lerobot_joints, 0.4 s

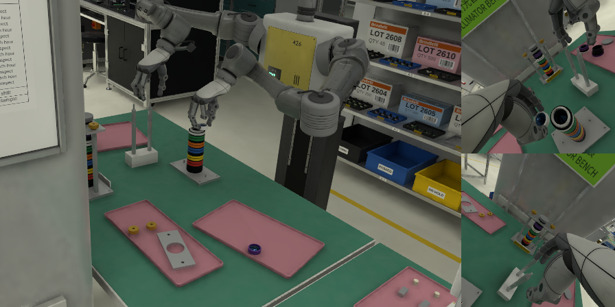R joints 76 69 -60 117 -116 81 -111, 579 -196 245, 0 0 -100, 100 -4 0, 57, tips 13 14 134, 26 88 135, 7 88 135, -11 43 71. L joints 71 37 -70 135 42 -100 95, 523 -2 196, 0 0 -100, -99 17 0, 27, tips 15 -28 134, 26 -71 135, 6 -72 136, -11 -47 60. Torso joints 712. Base. Camera 1483 1000 755, -67 -61 -43, -70 71 9
{"right_j1.pos": 75.8, "right_j2.pos": 68.6, "right_j3.pos": -59.8, "right_j4.pos": 117.1, "right_j5.pos": -116.1, "right_j6.pos": 81.0, "right_j7.pos": -111.3, "right_grip.pos": 55, "right_thumb_x.pos": 12.6, "right_thumb_y.pos": 14.1, "right_thumb_z.pos": 134.1, "right_index_x.pos": 25.9, "right_index_y.pos": 87.5, "right_index_z.pos": 135.4, "right_middle_x.pos": 7.0, "right_middle_y.pos": 87.5, "right_middle_z.pos": 135.4, "right_ring_x.pos": -10.9, "right_ring_y.pos": 43.3, "right_ring_z.pos": 71.3, "left_j1.pos": 70.5, "left_j2.pos": 37.4, "left_j3.pos": -70.4, "left_j4.pos": 135.0, "left_j5.pos": 41.9, "left_j6.pos": -100.1, "left_j7.pos": 94.5, "left_grip.pos": 26, "left_thumb_x.pos": 14.9, "left_thumb_y.pos": -28.2, "left_thumb_z.pos": 133.9, "left_index_x.pos": 25.5, "left_index_y.pos": -71.2, "left_index_z.pos": 135.3, "left_middle_x.pos": 6.3, "left_middle_y.pos": -71.6, "left_middle_z.pos": 135.6, "left_ring_x.pos": -10.9, "left_ring_y.pos": -46.9, "left_ring_z.pos": 60.3, "t1.pos": 711.9, "forward.pos": 0.0, "left.pos": 0.0, "turn_left.pos": 0.0}

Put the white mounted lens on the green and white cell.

{"right_j1.pos": 75.8, "right_j2.pos": 68.6, "right_j3.pos": -59.8, "right_j4.pos": 117.1, "right_j5.pos": -116.1, "right_j6.pos": 80.9, "right_j7.pos": -111.3, "right_grip.pos": 55, "right_thumb_x.pos": 12.5, "right_thumb_y.pos": 14.4, "right_thumb_z.pos": 134.1, "right_index_x.pos": 25.9, "right_index_y.pos": 87.7, "right_index_z.pos": 135.4, "right_middle_x.pos": 6.9, "right_middle_y.pos": 87.6, "right_middle_z.pos": 135.3, "right_ring_x.pos": -10.9, "right_ring_y.pos": 43.3, "right_ring_z.pos": 71.4, "left_j1.pos": 71.7, "left_j2.pos": 31.8, "left_j3.pos": -71.5, "left_j4.pos": 132.5, "left_j5.pos": 41.6, "left_j6.pos": -102.0, "left_j7.pos": 96.5, "left_grip.pos": 12, "left_thumb_x.pos": 13.9, "left_thumb_y.pos": -42.3, "left_thumb_z.pos": 130.7, "left_index_x.pos": 24.8, "left_index_y.pos": -65.6, "left_index_z.pos": 133.6, "left_middle_x.pos": 6.1, "left_middle_y.pos": -64.2, "left_middle_z.pos": 133.1, "left_ring_x.pos": -10.9, "left_ring_y.pos": -47.0, "left_ring_z.pos": 60.3, "t1.pos": 712.0, "forward.pos": 0.1, "left.pos": 0.1, "turn_left.pos": 0.0}
